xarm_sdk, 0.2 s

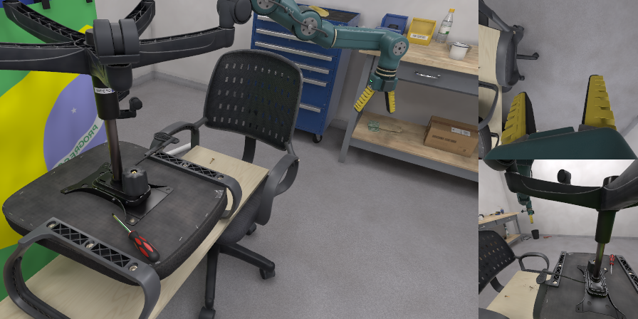R 482 284 922, 0 0 -100, 86 52 0, 92. Base. Camera 529 -955 1425, -34 76 -55, 89 45 7
arm.set_servo_cartesian([481.5, 283.9, 921.7, 180.0, 0.1, 121.1])
arm.set_gripper_position(849)
base.move(0.0, 0.0, 0.0)

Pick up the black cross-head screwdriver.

arm.set_servo_cartesian([481.6, 283.9, 904.7, 179.9, 0.1, 121.1])
base.move(0.0, -0.1, 0.0)
